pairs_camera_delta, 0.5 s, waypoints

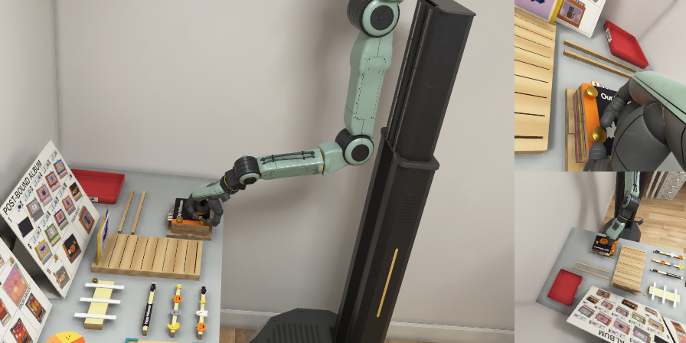R -177 163 1870, -14 87 47, -87 -33 36, 13, tips 22 33 129, 23 79 130, 8 52 83, -14 50 73. Base. Camera 1071, 12 -88 -46

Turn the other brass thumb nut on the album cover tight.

position x=-2 y=-1 z=-1 rotation rx=+2.5 ry=-21.2 rz=-10.4 grip=-1 thumb thumb_x=+0 thumb_y=+0 thumb_z=+0 index index_x=+0 index_y=+0 index_z=+0 middle middle_x=+0 middle_y=+1 middle_z=+6 ring ring_x=+0 ring_y=-1 ring_z=+7 | base forward=+0 left=+0 turn_left=+0.0
